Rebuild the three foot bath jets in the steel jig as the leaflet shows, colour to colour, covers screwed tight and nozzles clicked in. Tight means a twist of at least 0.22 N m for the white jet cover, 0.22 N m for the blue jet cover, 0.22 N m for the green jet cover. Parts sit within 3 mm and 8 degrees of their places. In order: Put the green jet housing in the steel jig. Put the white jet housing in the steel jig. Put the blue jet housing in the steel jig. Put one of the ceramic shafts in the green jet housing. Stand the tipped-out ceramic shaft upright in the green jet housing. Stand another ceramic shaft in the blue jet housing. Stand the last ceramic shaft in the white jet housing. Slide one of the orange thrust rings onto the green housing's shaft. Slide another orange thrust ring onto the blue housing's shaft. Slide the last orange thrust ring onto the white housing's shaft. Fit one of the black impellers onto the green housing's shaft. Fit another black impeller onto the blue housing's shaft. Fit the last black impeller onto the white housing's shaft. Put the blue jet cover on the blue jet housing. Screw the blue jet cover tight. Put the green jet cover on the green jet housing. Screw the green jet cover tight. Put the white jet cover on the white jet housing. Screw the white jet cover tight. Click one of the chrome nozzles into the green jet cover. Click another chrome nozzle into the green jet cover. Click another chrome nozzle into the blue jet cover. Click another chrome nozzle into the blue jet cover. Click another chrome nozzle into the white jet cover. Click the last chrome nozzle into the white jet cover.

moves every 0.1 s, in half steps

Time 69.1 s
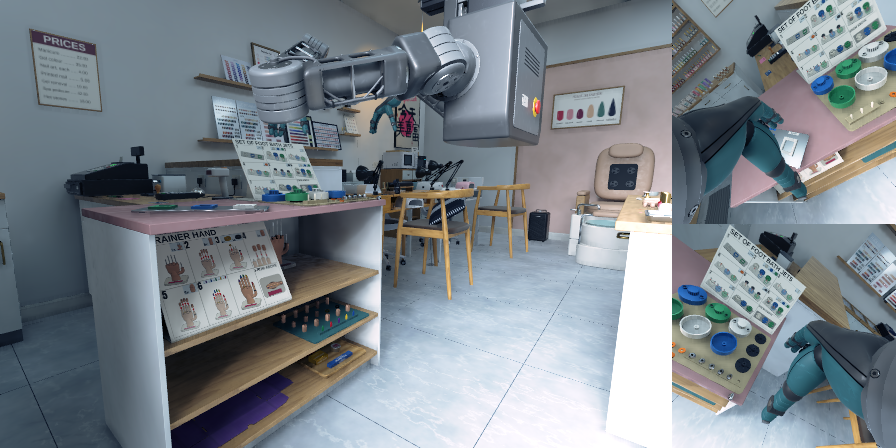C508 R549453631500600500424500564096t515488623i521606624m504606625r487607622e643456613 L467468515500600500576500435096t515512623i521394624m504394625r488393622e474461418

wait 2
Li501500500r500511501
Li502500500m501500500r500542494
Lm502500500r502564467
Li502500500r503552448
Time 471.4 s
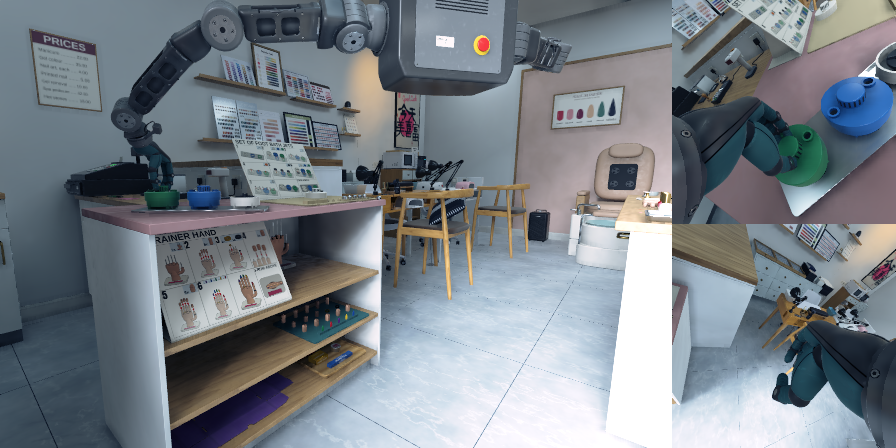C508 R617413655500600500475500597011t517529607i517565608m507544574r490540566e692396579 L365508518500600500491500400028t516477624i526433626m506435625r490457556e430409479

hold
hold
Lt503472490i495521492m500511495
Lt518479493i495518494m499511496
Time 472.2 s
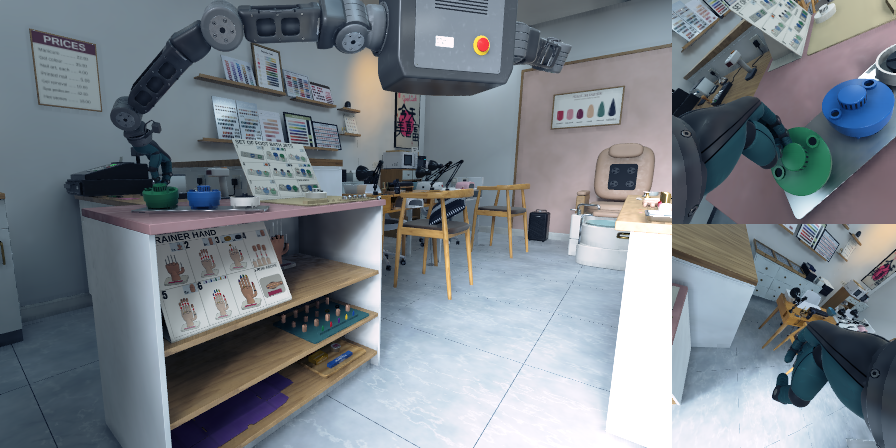C508 R617413655500600500475500597011t517529607i517565608m507544574r490540566e692396579 L365507518500600501490501401000t505451617i521448623m506444623r490457556e430409479

Li498513496m499514495
Lt513485494i499513495m500514494
Lm500515493
L502510486t512484493i498514494m499515493
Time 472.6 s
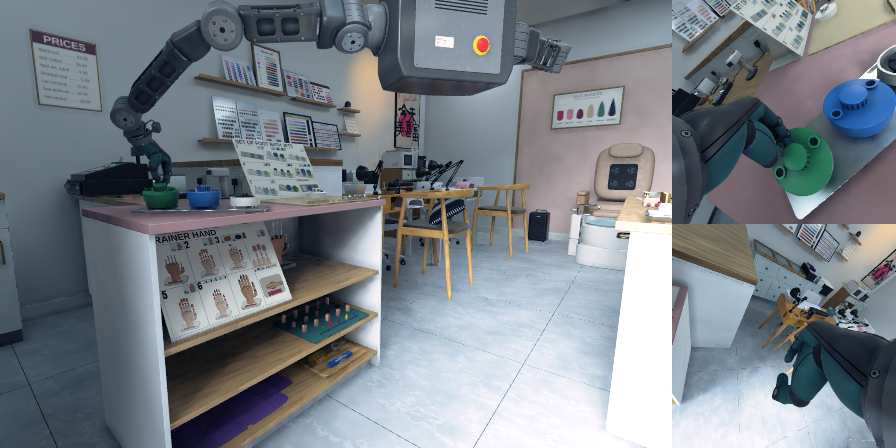C508 R617413655500600500475500597011t517529607i517565608m507544574r490540566e692396579 L365507519500600501490501401000t507451618i524449624m510445624r490457556e430409479

Lt511483492m495516493e499502504
Lt511483493e499502502
L504508487498492499500t510492498i501508497m496509496r500500502e500494492
L507506485498482499500t506513504i503491501m498494500r500501505
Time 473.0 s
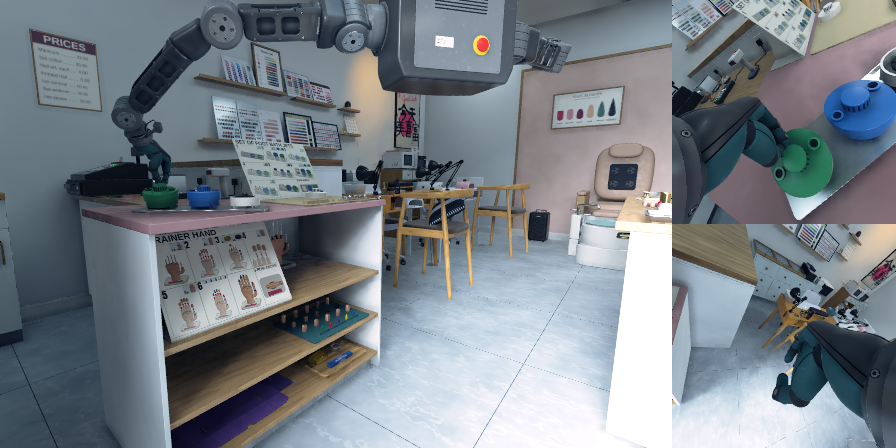C508 R617413655500600500475500597011t517529607i517565608m507544574r490540566e692396579 L365507518500600502494502400000t506451619i520450624m508445624r490457557e430408478

L507506485498478499500t503532506i504472502m498477502r500500507e488444561
L507508490498478499500i503469501m500480501r500503507
L510504501496480499500t504540505i503469501m499482502r500502506
L518500522t509536502i502477499m499485501
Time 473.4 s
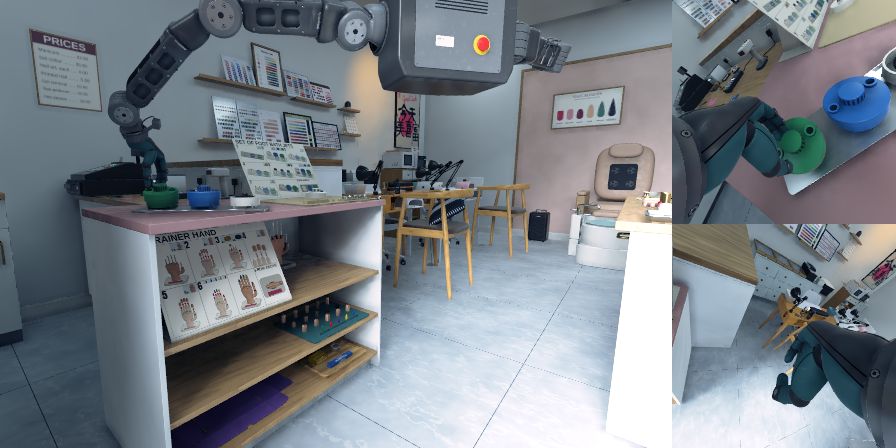C508 R617414655500600500475500597011t517529607i517565608m507544574r490540566e692396579 L364505511499600501504501400050t509485624i524416625m507424625r490460565e430403476

L522476553t508512500i501494499m499493500
L529460576t505500500
L558462605t502493501i500505501
L591474636497500495500i499505501
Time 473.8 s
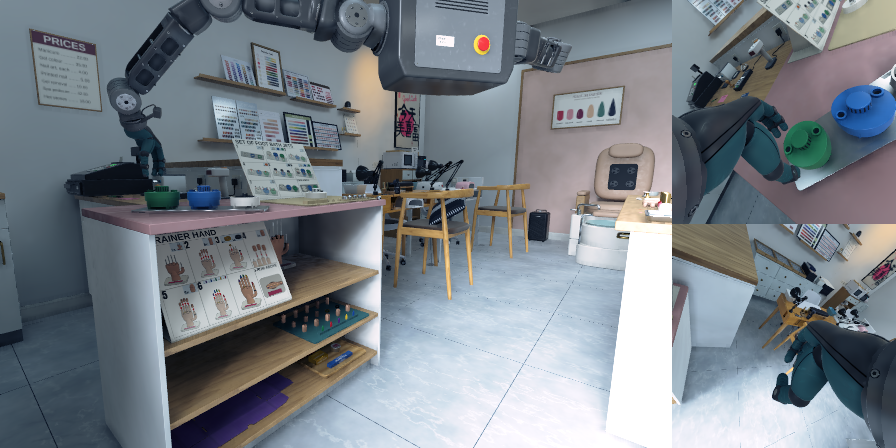C508 R617414655500600500475500597011t517529607i517565608m507544574r490540566e692396579 L364496512497600501509502400058t515489624i524415625m506418625r490460566e430392480

L616490656498500493500
L630504650i500503500
L602506600497498495500i500501500
L572498568
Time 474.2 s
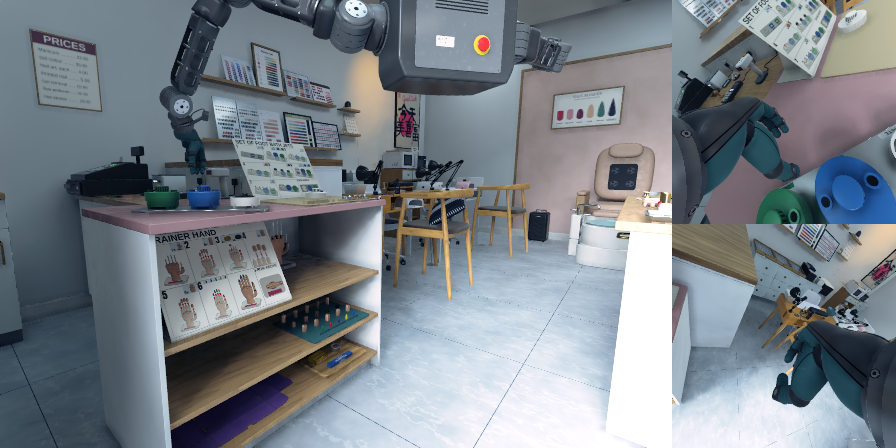C508 R617413655500600500475500597011t517529607i517565608m507544574r490540566e692396579 L387496539500600499510499400055t515488625i524419625m506418625r490460566e432375496

L569500571500496500500e509478505
L573502578e506486500
L576502575502496499500e502496492
L572500574e498506485
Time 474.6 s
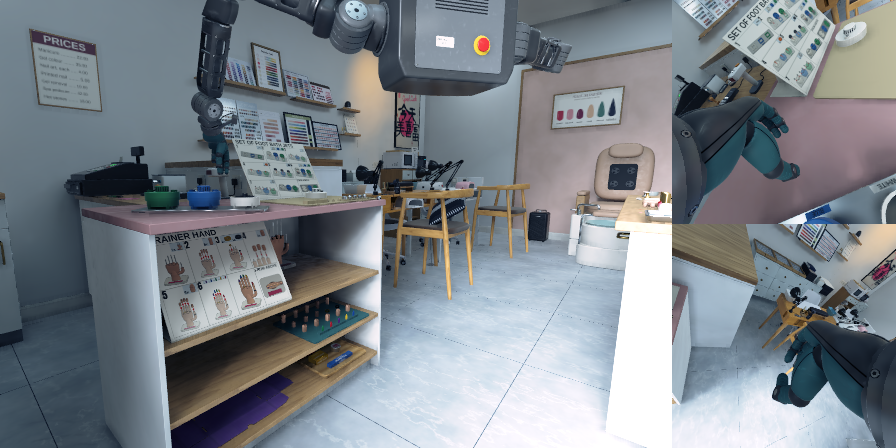C508 R617413655500600500475500597011t517529607i517565608m507544574r490540566e692396579 L401496553500600500512500401055t515488625i524418625m506418625r490460566e434372496

L572502574500496500500
L573502576500496500500
L573502576500496500500
L573502576500496500500
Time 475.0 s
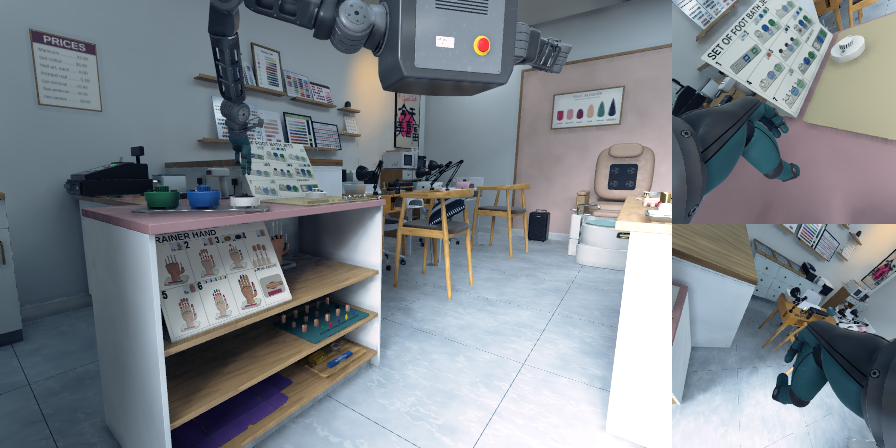C508 R617413655500600500475500597011t517529607i517565608m507544574r490540566e692396579 L419497572500600500515500401055t515488625i524418625m506418625r490460566e431380489

L573502578501496498500
L568504579500496500500
L561504575500496500500
L559504568500494500500e515666486
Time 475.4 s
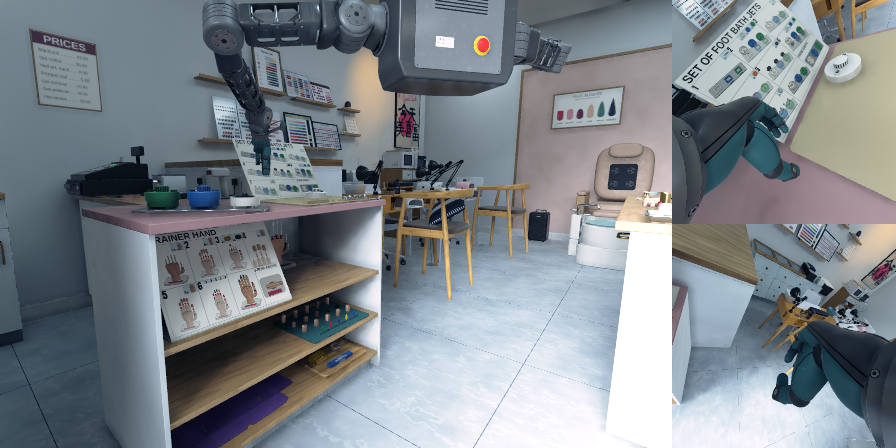C508 R617413655500600500475500597011t517529607i517565608m507544574r490540566e692396579 L434497589500600499518499402055t515488625i524418625m506418625r490460566e429408483

L560504570
L566502580502498501500e537644543
L568506581500496500500
L567506583500496500500
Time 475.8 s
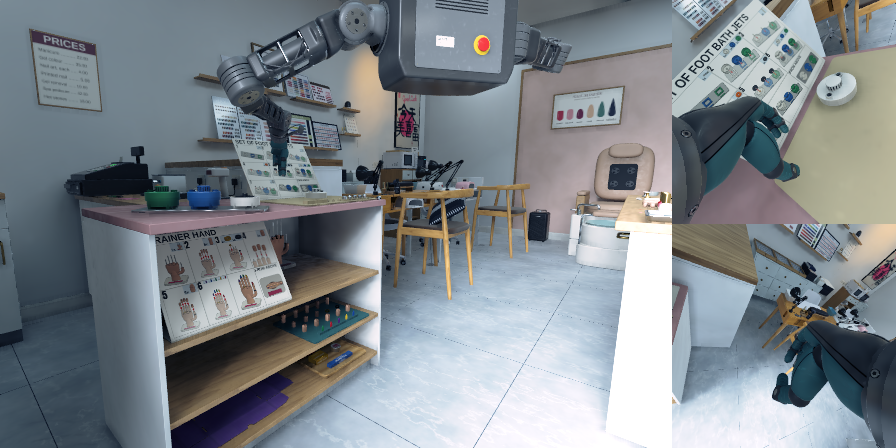C508 R617414655500600500475500597011t517529607i517565608m507544574r490540566e692396579 L448497606500600500521500402055t515488625i524418625m506418625r490460566e436439490

L566504585500496500500
L566502585
L564502584500498500500
L563506584502498501500
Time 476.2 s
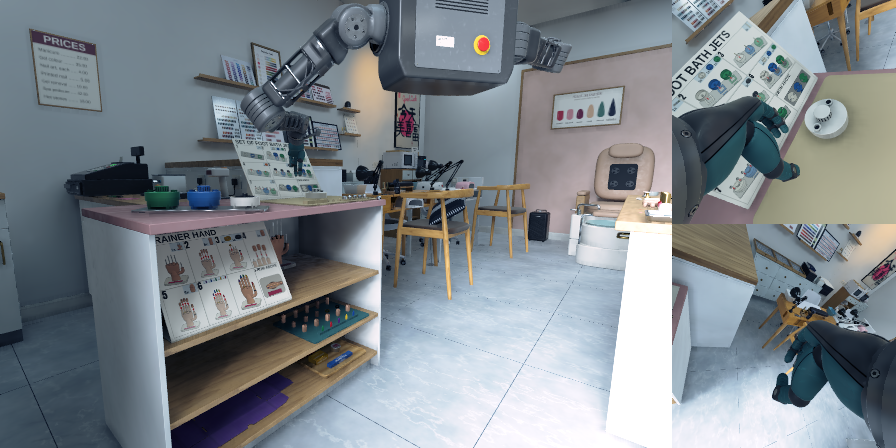C508 R617413655500600500475500597011t517529607i517565608m507544574r490540566e692396579 L462498625500600499523499403055t515488625i524418625m506418625r490460566e447453510

L560508579502498501500
L556512571500498500500
L548516563500498500500
L539522551
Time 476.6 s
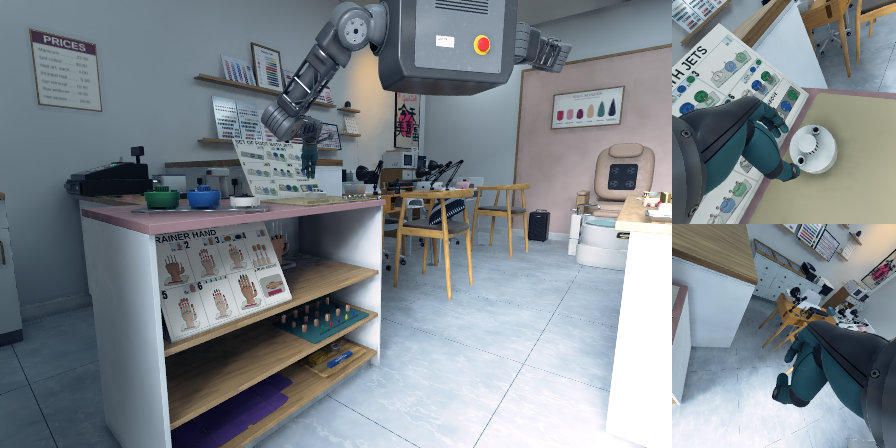C508 R617413655500600500475500597011t517529607i517565608m507544574r490540566e692396579 L473501640500600499524499403055t515488625i524418625m506418625r490460566e457458526

L528526538
L518530524
L509530511
L503524503
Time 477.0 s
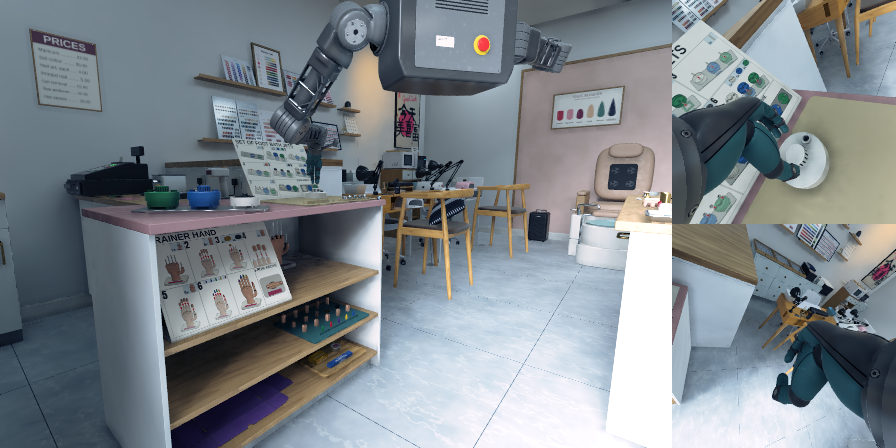C508 R617413655500600500475500597011t517529607i517565608m507544574r490540566e692396579 L477507644500600500524500403055t515488625i524418625m506418625r490460566e463460532

L500516500
hold
hold
L500500500
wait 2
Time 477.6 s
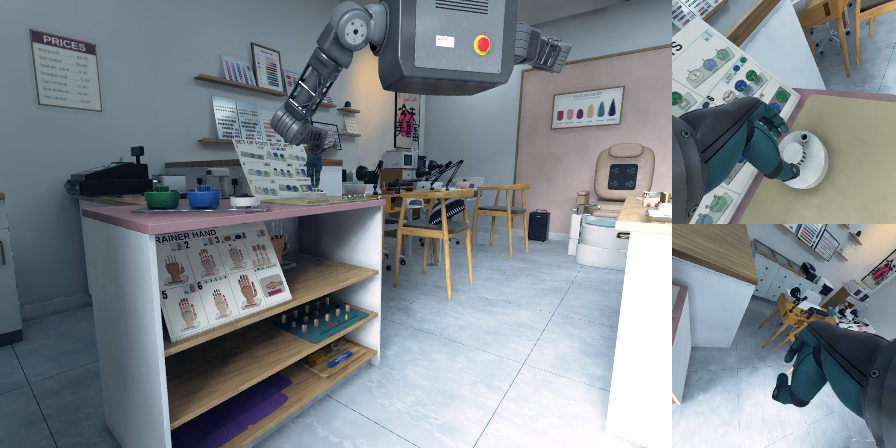C508 R617413655500600500475500597011t517529607i517565608m507544574r490540566e692396579 L477508644500600500524500403055t515488625i524418625m506418625r490460566e464461531

L500508500500498500500
L498518499
L500524500
L500524500
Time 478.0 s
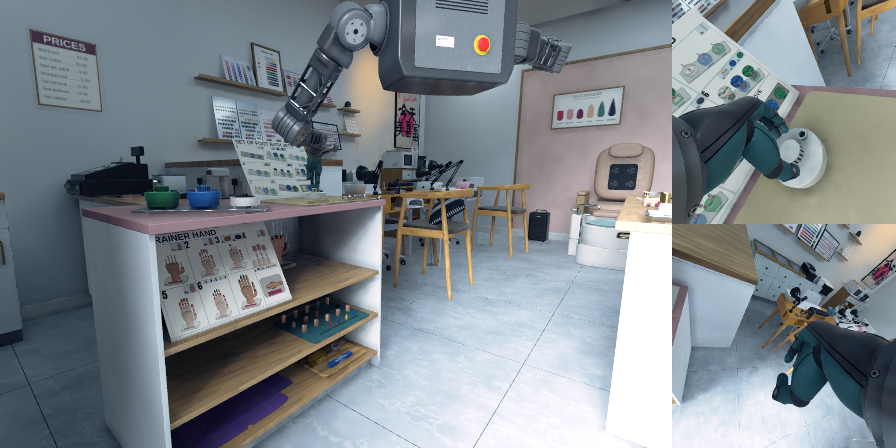C508 R617413655500600500475500597011t517529607i517565608m507544574r490540566e692396579 L476512644500600500525500403055t515488625i524418625m506418625r490460566e464461531

L500520500
L500514500
hold
hold
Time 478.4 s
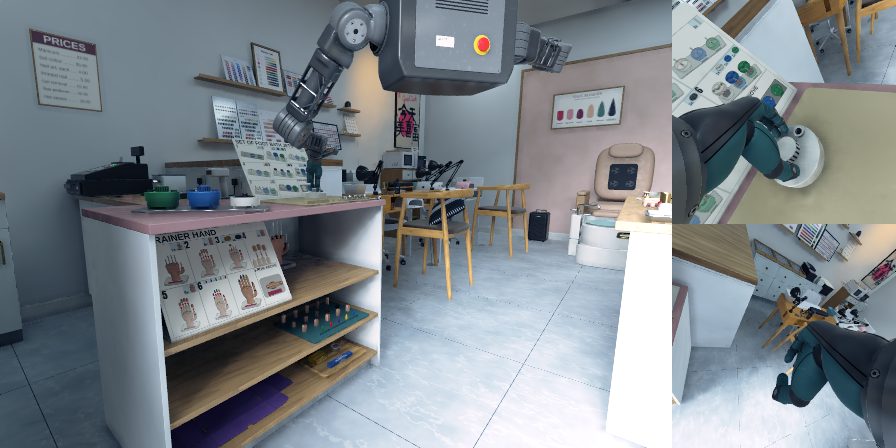C508 R617413655500600500475500597011t517529607i517565608m507544574r490540566e692396579 L477515644500600500525500403055t515488625i524418625m506418625r490460566e465462531

hold
Lt500495500i500505500m500505500
hold
Li500505500m500505500
Lt500496500i500505500m500505500
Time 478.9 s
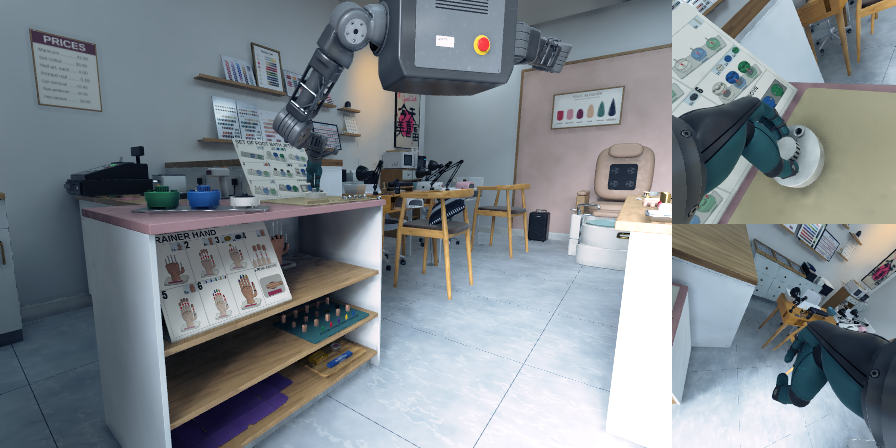C508 R617413655500600500475500597011t517529607i517565608m507544574r490540566e692396579 L476515644500600500525500403046t515484625i524423625m506423625r490460566e465462531

Lt500496500m500505500
Lt500496500i500504500m500505500
Lt500495500i500504500m500505500
Lt500495499i500504500m500505500
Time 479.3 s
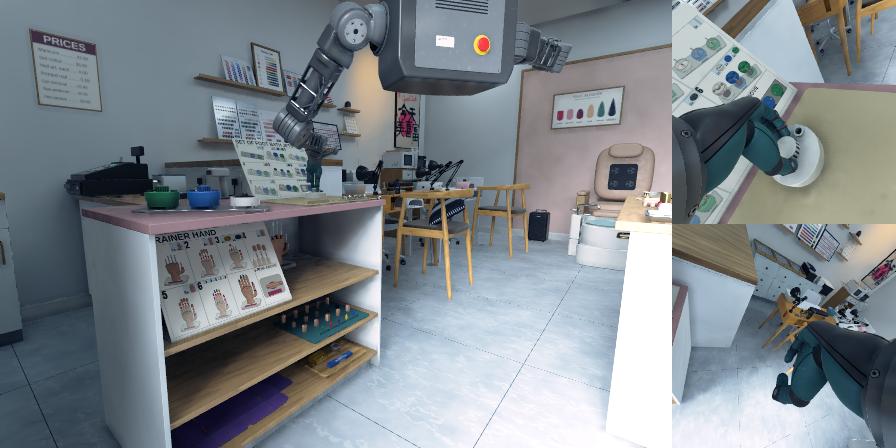C508 R617413655500600500475500597011t517529607i517565608m507544574r490540566e692396579 L476515644500600500525500403035t515479625i524429625m506430625r490460566e465462531

Lt500495499i500504500m500505500
Lt499500500i500504500m500499500
Lt500494499i500502500m500503499
Lt501480495i499508498m500509497r500500498
Lt503468489i498513496m500515494r500500497
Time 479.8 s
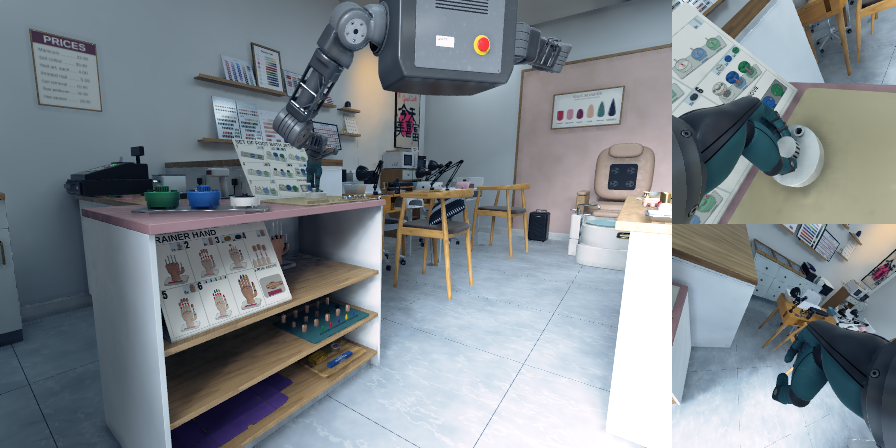C508 R617413655500600500475500597011t517529607i517565608m507544574r490540566e692396579 L476515644500600500525500403031t515477624i524431625m506431625r490460566e465462531

Lt502475493i499511497m500511496
Lt502475493i499512497m499513496r500500497
Lr500500497
Li498512497
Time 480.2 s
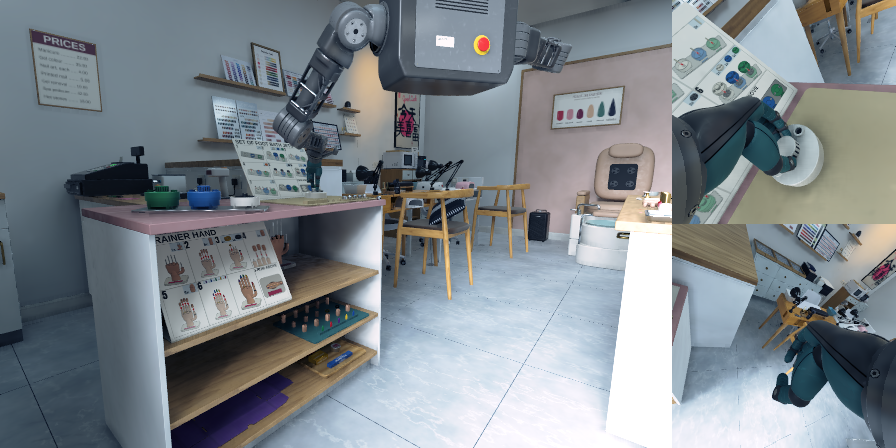C508 R617413655500600500475500597011t517529607i517565608m507544574r490540566e692396579 L476515644500600500525500403029t515476624i524432625m506432625r490460561e465462531

Lt502474492r500500497
hold
L500494500t503473492m500513495r500499497
L500480500
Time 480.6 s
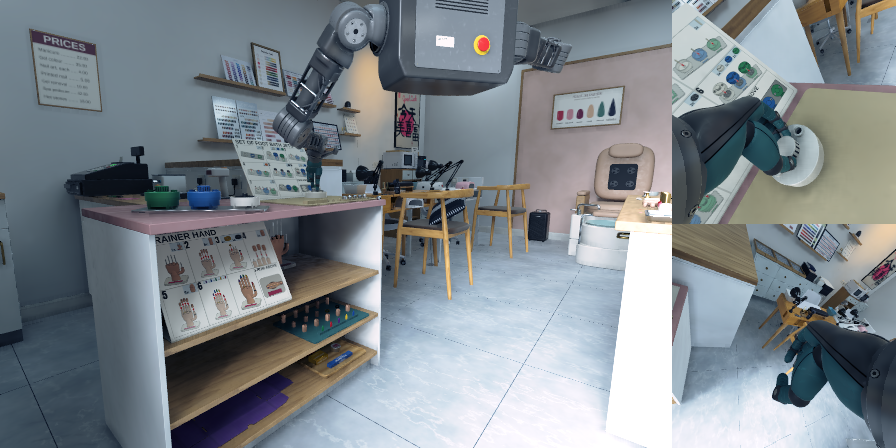C508 R617413655500600500475500597011t517529607i517565608m507544574r490540566e692396579 L477514644500600500525500403029t515476624i524432625m506432625r490459558e465462531

L496464493500496500500
L490454478500488500500t502473491i498514496m500514495r500499498
L484456457500480500500t502471490m500515494
L475464436500472500500t503468488i498516495m500516493r500499499e469500451
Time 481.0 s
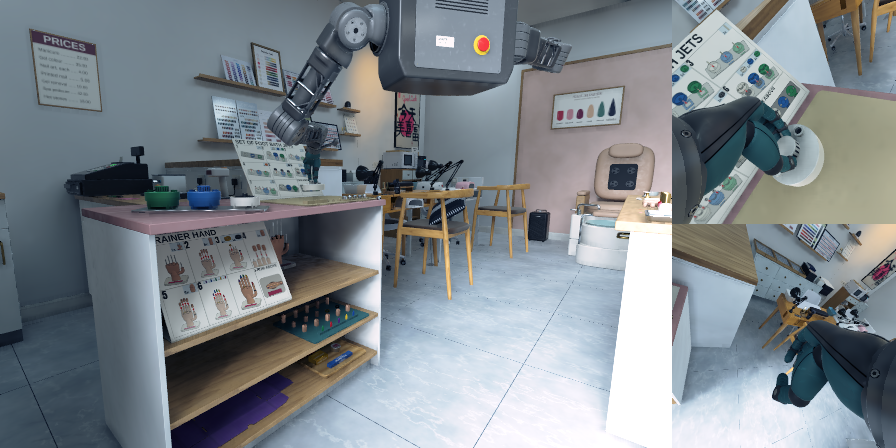C508 R617413655500600500475500597011t517529607i517565608m507544574r490540566e692396579 L474505638500600500536500407029t516476624i524432625m506432625r490458556e462462527

L471472422500466500500t503466487i498517495m500517493r500499499
L471480422500464500500i497517494
L472486427498464499500
L473490429498464501500
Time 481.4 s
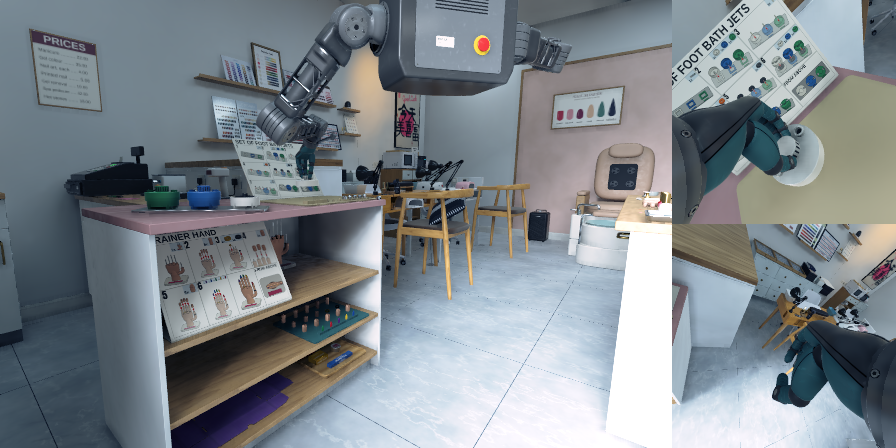C508 R617413655500600500475500597011t517529607i517565608m507544574r490540566e692396579 L468500621500600501560500420029t516475624i524432625m507432625r490457555e456462514

L475492432498462501500
L476494434498462499500
L477494439500464500500
L478494441499464502500
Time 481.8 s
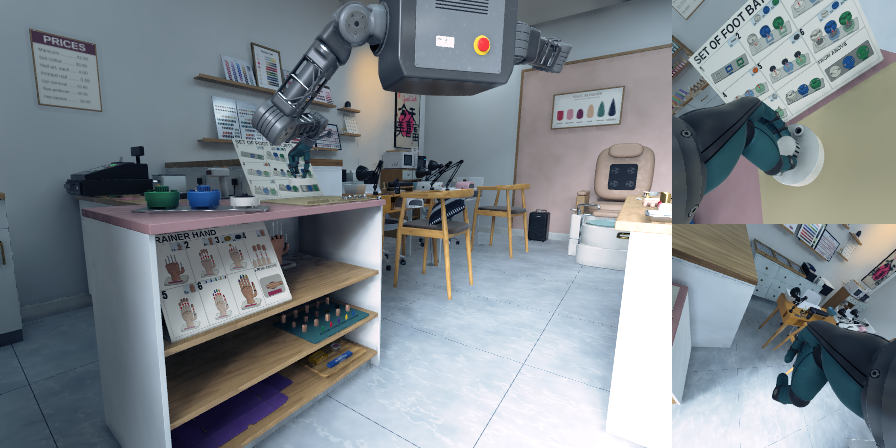C508 R617413655500600500475500597011t517529607i517565608m507544574r490540566e692396579 L462499607500600501579500439029t516475624i523432625m507432625r490457555e455463505

L478494441498462501500e498500472
L477494443498462499500e497500474
L479494444498464499500e500502473
L479494444498464499500
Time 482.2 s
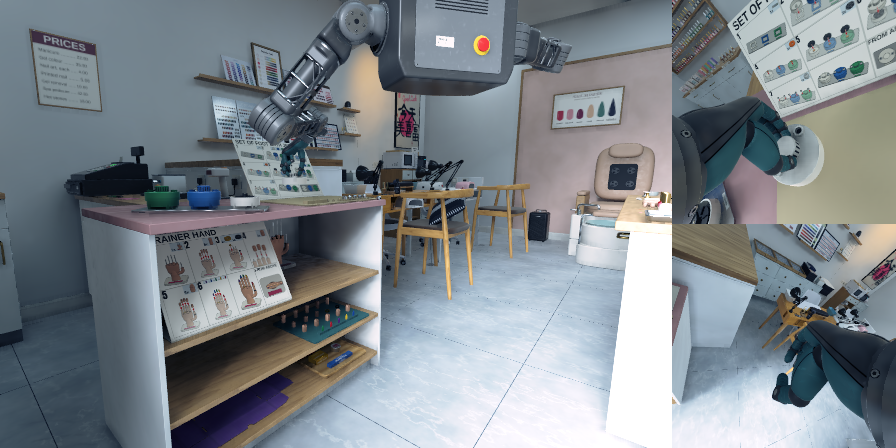C508 R617413655500600500475500597011t517529607i517565608m507544574r490540566e692396579 L458497594500600500593500464029t516475624i523432625m507432625r490457555e455463499

L479494444499462502500
L481494446499462502500
L481494446498464499500
L481494446498464499500
